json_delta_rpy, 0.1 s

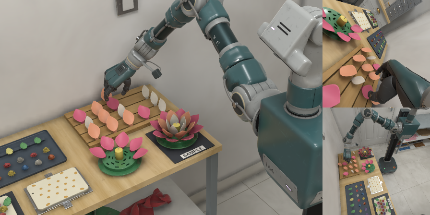R 275 -718 100, 11 -36 -93, 98 19 4, 34, tips 15 13 124, 15 80 125, 6 44 74, -10 40 66, -21 39 59. Base. Camera 659 681 1035, -30 -76 -57, -91 40 -5

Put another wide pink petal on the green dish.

{"arm": {"position": {"x": -0.1, "y": -9.8, "z": -0.5}, "rotation": {"roll": 0.0, "pitch": -0.1, "yaw": -0.4}}}
